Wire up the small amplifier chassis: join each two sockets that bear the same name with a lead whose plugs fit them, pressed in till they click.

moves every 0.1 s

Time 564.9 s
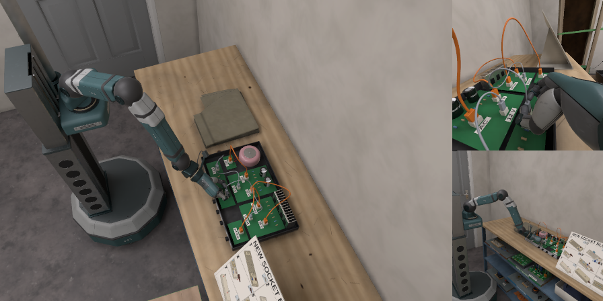C556 R498840426573566516527493404009t519530607i518563609m507545563e411734468

R502488500i500500499m500499506
R501492501t499500500m500500506
Rm500500506
Rm500499505
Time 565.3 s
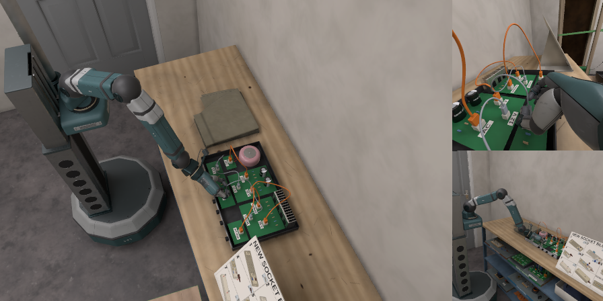C556 R498837426573566516527493404008t518530607i518563608m507544571e410732469

Rt499500500
Rt499494500i499506500m500499502
R495499498t497483504i497518503
R488497496500501500500t498481512i497525516
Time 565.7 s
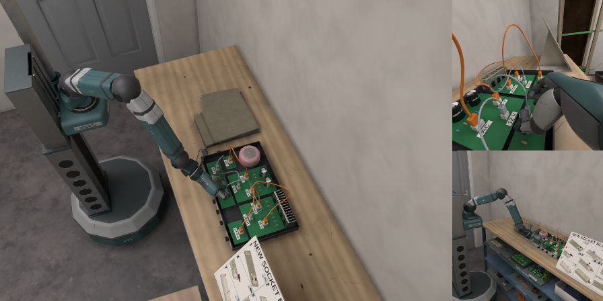C556 R497837426573566515526493404024t517520609i516574610m507543574e410732469

R481489495500502500500t498475517i498535516
R477481495500503500500t502472512i500526509
R477474495500503500500t500479504
R478470495500503500500t499489499
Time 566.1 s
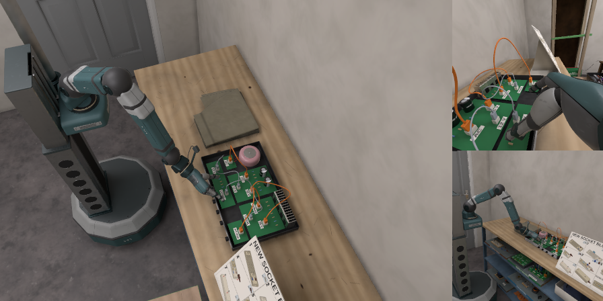C556 R487828423574566512522493403067t517491624i515602625m507543574e405723469

R479468496500503500500t498496499
R479467496
R479468496500502500500
R480470496500503500500
